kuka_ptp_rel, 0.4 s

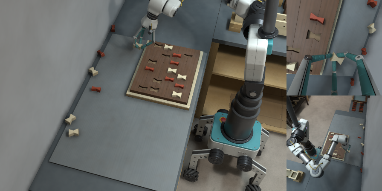R joints 101 35 -85 116 80 -87 94, 632 -36 894, 26 9 -96, 94 -24 23, 17, tips 0 -13 199, 14 8 199, -13 8 200. Torso joints 227. Base. Camera 257 1370 2259, 15 -61 -78, -96 -27 2

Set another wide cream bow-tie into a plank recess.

PTP_REL {A1 -0.63, A2 -1.39, A3 0.44, A4 10.14, A5 -0.47, A6 -0.44, A7 3.44}
GRIP(2.4)
